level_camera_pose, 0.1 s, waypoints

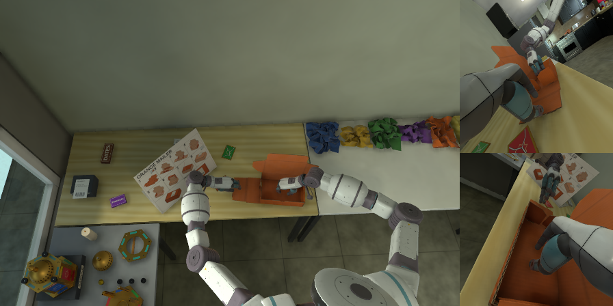R 289 1753 688, -1 100 -1, -97 -1 26, 16, tips 21 35 153, 22 88 156, 9 55 93. L 6 1738 703, 52 85 7, -85 52 -5, 11, tips 23 -38 152, 23 -83 155, 9 -54 93. Base. Camera 2578, -1 88 47, 100 1 0
R572938422499600499403499526016t500500500i500500500m500500500 L501934426552585507415552495011t500500500i500500500m500500500 B500500500

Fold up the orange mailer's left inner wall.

R573942421500600498403500525011t500501500i501491499m500499499 L503932425553584507416554495015t498505501m500500499
